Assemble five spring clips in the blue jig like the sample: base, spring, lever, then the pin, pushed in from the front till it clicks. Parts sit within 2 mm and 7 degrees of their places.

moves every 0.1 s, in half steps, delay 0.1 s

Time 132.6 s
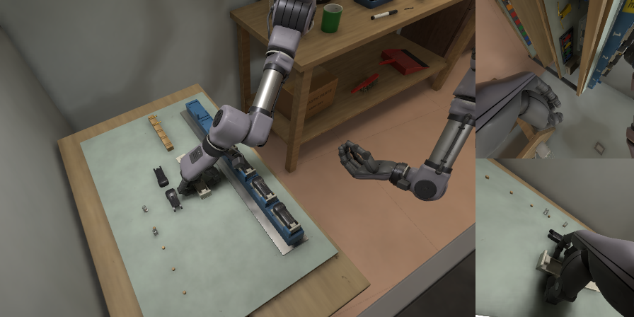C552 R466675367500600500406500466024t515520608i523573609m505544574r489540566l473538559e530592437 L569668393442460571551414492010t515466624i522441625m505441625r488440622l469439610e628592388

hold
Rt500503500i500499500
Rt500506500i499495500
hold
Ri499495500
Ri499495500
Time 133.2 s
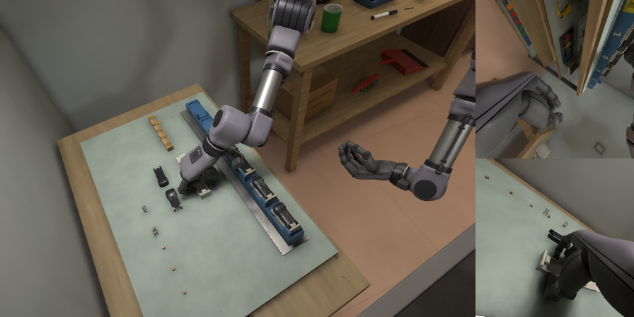C552 R466675367500600500406500466016t515525609i523568609m505544574r489540566l473538559e530592437 L569668393442460571551414492010t515466624i522441625m505441625r488440622l469439610e628592388

Rt500499500i500498500
Rt501499499i500498499
Rt501503498i500496498m500500497r500500498l500500498
R500496500t501507498i500494497r500500497
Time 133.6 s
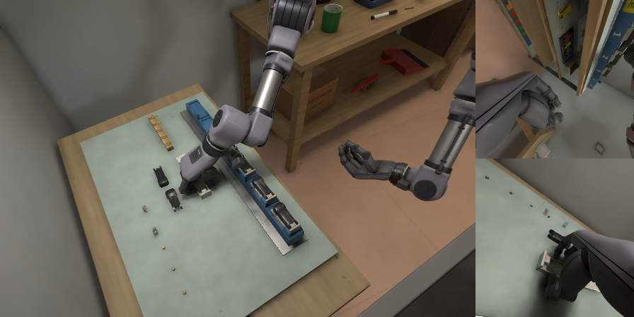C552 R466675367500600500406500466016t516524608i523566609m505544573r489540565l473538559e530592437 L569668393442460571551414492010t515466624i522441625m505441625r488440622l469439610e628592388

R500472500m500500497l500500497
R500444503t500508498i499492497m500500497r500500497
R503422523t501508498m500500497r500500497l500500498
R506416548m500500497l500500498
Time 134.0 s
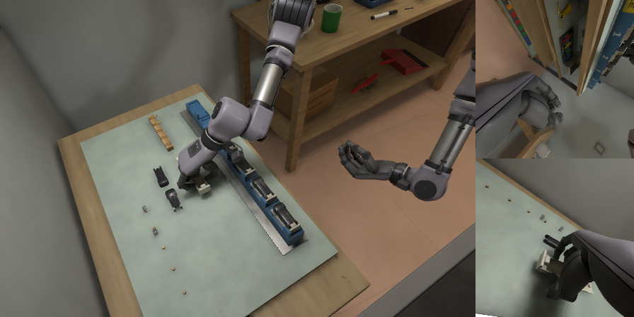C552 R466667367500600499406500466014t515526608i523565609m505544570r489540562l473538556e530591440 L569668393442460571551414492010t515466624i522441625m505441625r488440622l469439610e628592388

R511440580m500500497r500500497l500500498
R514472603499500499500m500500497l500500498
R516494616497500500500m500500497r500501497l500501498
R516502621
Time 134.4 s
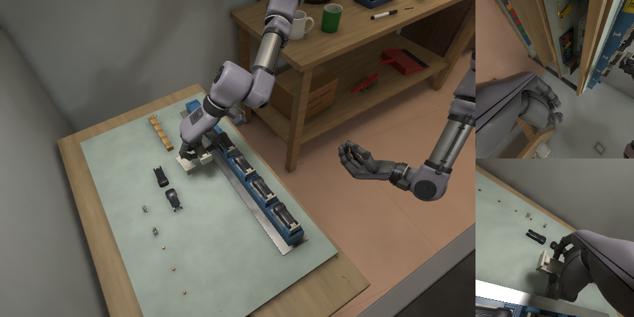C552 R469656385500600499406500466014t515526608i523565609m505544566r489540559l473538554e529585460 L569668393442460571551414492010t515466624i522441625m505441625r488440622l469439610e628592388

R517504617497500500500m500501498l500501498
R516502610m500501498r500501499
R511504589
R508506564r500502499l500501499
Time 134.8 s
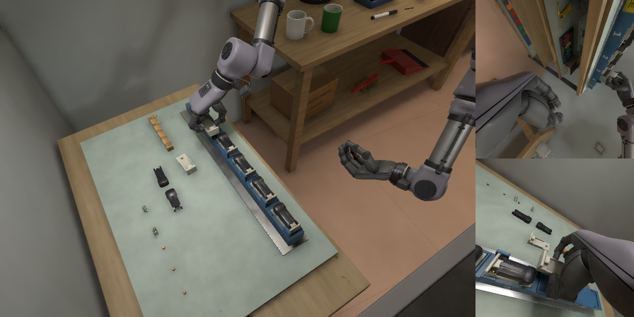C552 R472657411500600497406499466014t515526608i523565609m505545563r488541556l473539552e526567483 L569668393442460571551414492010t515466624i522441625m505441625r488440622l469439610e628592388

R506506531
hold
hold
hold
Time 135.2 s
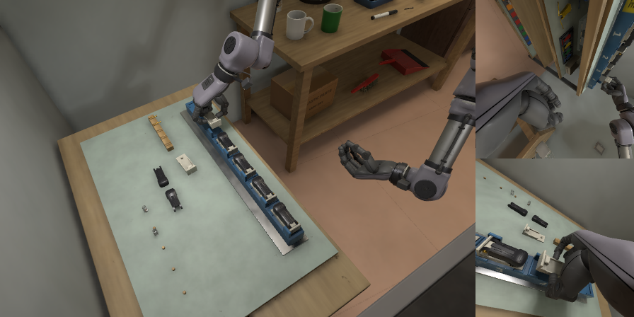C552 R473658415500600497406499466014t515526608i523565609m505545563r488543556l472540551e525564486 L569668393442460571551414492010t515466624i522441625m505441625r488440622l469439610e628592388

R497522500
R497540497499498499500
R499538496
R499524499
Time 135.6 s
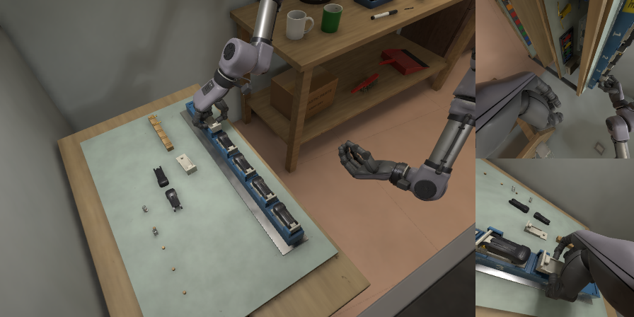C552 R472663415501600497406499466014t515526608i523565609m505545563r488543556l472540551e526567484 L569668393442460571551414492010t515466624i522441625m505441625r488440622l469439610e628592388

R499512501
R500504500
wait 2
Rt501504499i500496499
Rt500499500i500499500
Ri500501500
Rt500499500
Rt500499500i500501500
Rt500498500i500501500
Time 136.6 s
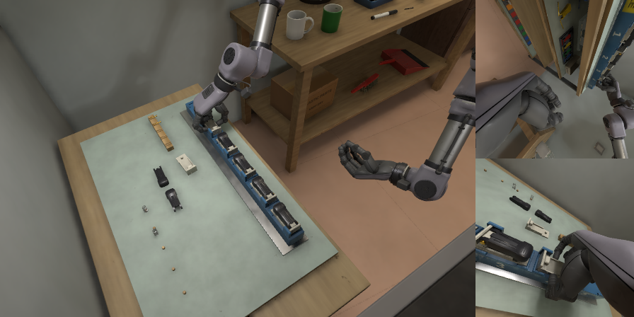C552 R472665415501600497406499466017t515524608i523567610m505545563r488543556l472540551e527569482 L569668393442460571551414492010t515466624i522441625m505441625r488440622l469439610e628592388

Rt500496501i500503500
Rt500497500i500503500
Rt500499500i500503500m500499504r500499503l500499503
Rm500499505r500498504l500499504
R500484497t501501500m500500506r500499505l500499504
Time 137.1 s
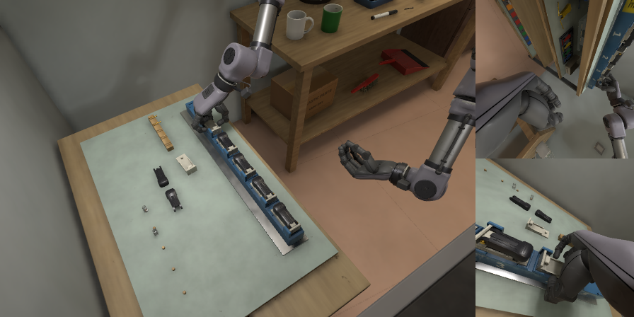C552 R472665415501600497406499466021t515521608i523570610m505544565r488542557l472539552e527569482 L569668393442460571551414492010t515466624i522441625m505441625r488440622l469439610e628592388

R497454494m500500506r500499505l500499504
R484444468t501504500i500496500m500500507r500499506l500499505
R465462427t500505500i499495500r500499505
R454486392501500501500
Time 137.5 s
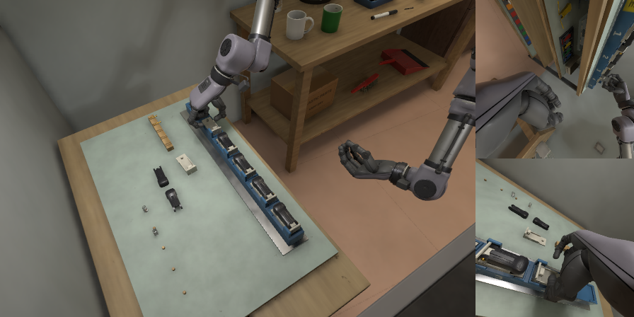C552 R470657410501600497406499466018t516523608i523569610m505544573r489540564l473538558e524566484 L569668394442460571551414492010t515466624i522441625m505441625r488440622l469439610e628592388

R449498378501498501500i500495500
R449504378
R447504382503500500500t500501500
R449504381503500500500t500502500
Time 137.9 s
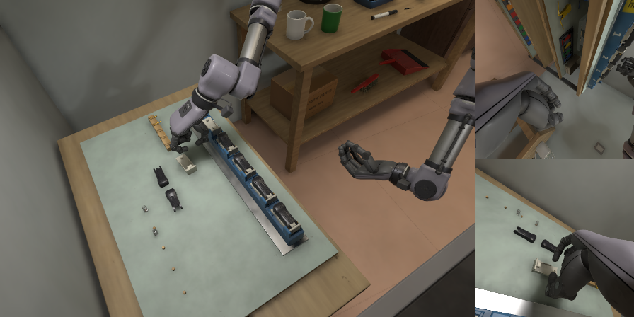C552 R458657382500600498406500465011t515527609i522563610m505544574r489540566l473538560e520583460 L569668393442460571551414492010t515466624i522441625m505441625r488440622l469439610e628592388

R447504379501498501500t500501500
R449506381501498501500t500501499i500497499m500500499r500500499l500500499
R449506383t500501500i500501500m500499500r500499500l500499500
R449508381i500501500r500499500
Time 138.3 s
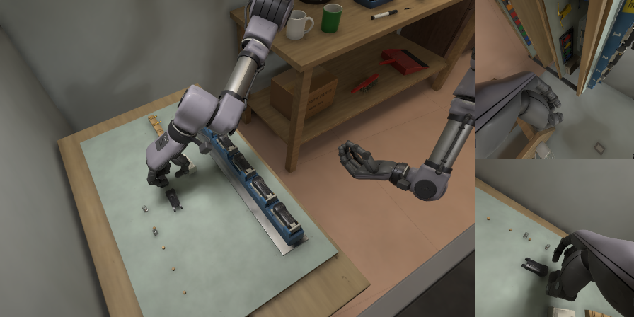C552 R449658360501600499407500464009t516528608i522562609m505544574r489540566l473538559e516589439 L569668393442460571551414492010t515466624i522441625m505441625r488440622l469439610e628592388

R450514385501500501500r500500501l500500501
R460528409t500501500
R477542447m500501500
R493542482500498500500
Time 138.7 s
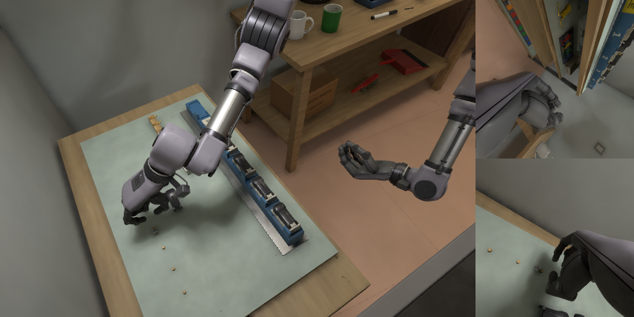C552 R440663338500600500407500464009t516529609i522563609m505543574r489540567l473537560e511589410 L569668393442460571551414492010t515466624i522441625m505441625r488440622l469439610e628592388

R500526500
hold
hold
R500500500
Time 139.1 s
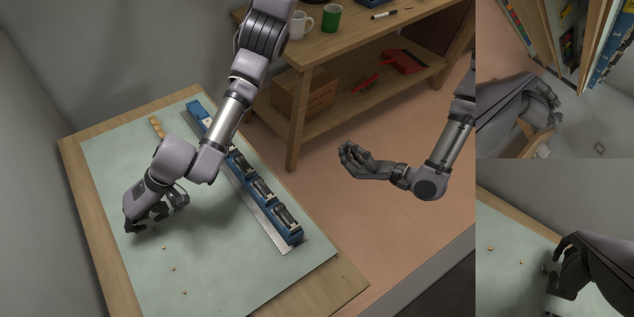C552 R439667337500600500407500463009t516530608i522563609m505544574r489540567l473538560e510587404 L569668393442460571551414492010t515466624i522441625m505441625r488440622l469439610e628592388

R503506494
R507518487
R508526486499502501500
R506528491
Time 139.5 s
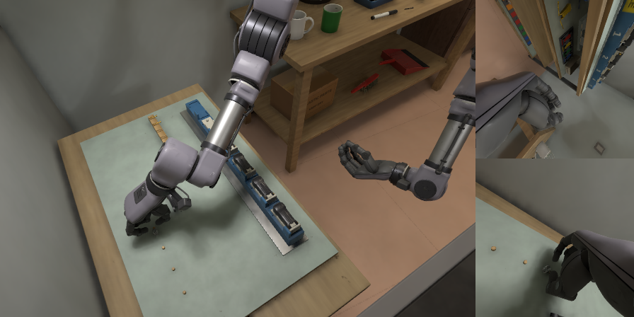C552 R440670335500600499407500463009t516530608i522563609m505544574r489540567l473538560e510586400 L569668393442460571551414492010t515466624i522441625m505441625r488440622l469439610e628592388

R503522497
hold
hold
hold
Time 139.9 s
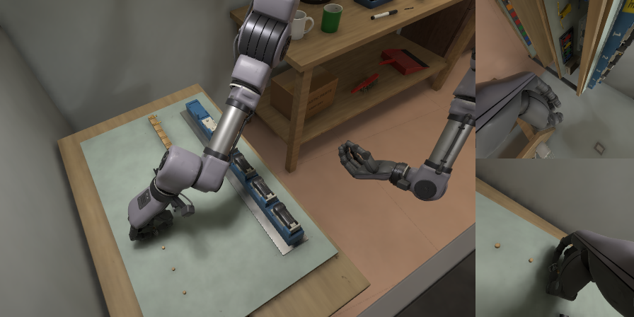C552 R441673335500600499407499464009t516530608i522563609m505544574r489540567l473538560e510585398 L569668393442460571551414492010t515466624i522441625m505441625r488440622l469439610e628592388

hold
Rt500503500i500497500
Rt500505500i500495500
hold
Rt500503500i500495500
Rt500502500i500495500
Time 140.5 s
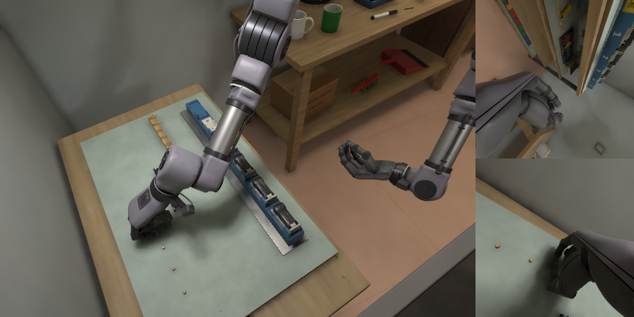C552 R441673335500600499407499464002t516534608i522559609m505544574r489540567l473538560e510586398 L569668393442460571551414492010t515466624i522441625m505441625r488440622l469439610e628592388

Rt500502500i500495500
Rt500500499i500499499r500500499l500500499
Rt501503497i500497497m500500497r500500497l500500498
Rt501506496i500495496l500500497
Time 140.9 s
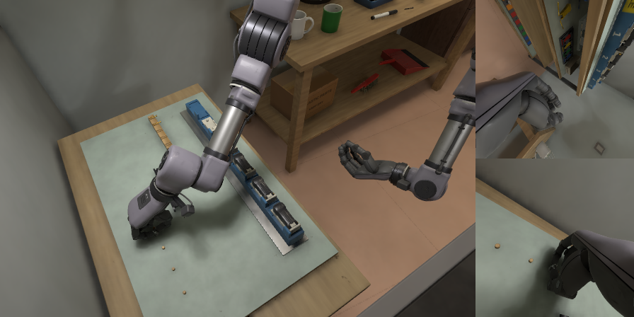C552 R441673335500600499407499464001t515534609i522556610m505544574r489540566l473538560e510586398 L569668393442460571551414492010t515466624i522441625m505441625r488440622l469439610e628592388

Rt501505497i500496497m500500497r500500497
R499484499t501506498i500494497m500500497r500500497l500500498
R499454499m500500497r500500497l500500498
R502428513m500500497r500500497l500500498
